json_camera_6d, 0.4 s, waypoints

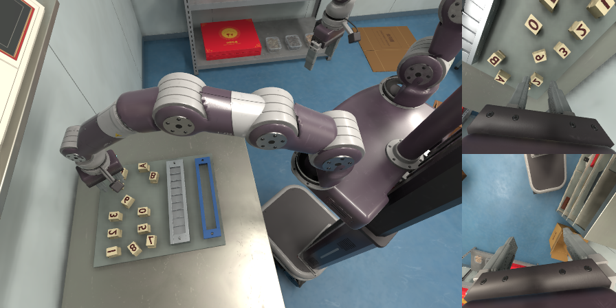R 293 -317 860, -1 51 86, -76 55 -33, 94. L -348 82 758, -9 47 88, -81 48 -34, 39. Base. Camera 806, 1 -51 -86
{"right": {"position": [0.293, -0.317, 0.860], "rotation": [0.645, 0.664, -0.379, -0.764, 0.551, -0.335], "gripper": 0.094}, "left": {"position": [-0.348, 0.082, 0.758], "rotation": [0.584, 0.740, -0.333, -0.806, 0.482, -0.342], "gripper": 0.039}, "base": [0.000, 0.000, 0.000]}

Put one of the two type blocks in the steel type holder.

{"right": {"position": [0.293, -0.317, 0.860], "rotation": [0.645, 0.663, -0.380, -0.764, 0.551, -0.335], "gripper": 0.094}, "left": {"position": [-0.367, 0.088, 0.810], "rotation": [0.147, 0.891, -0.430, -0.983, 0.081, -0.167], "gripper": 0.039}, "base": [0.000, 0.000, 0.000]}
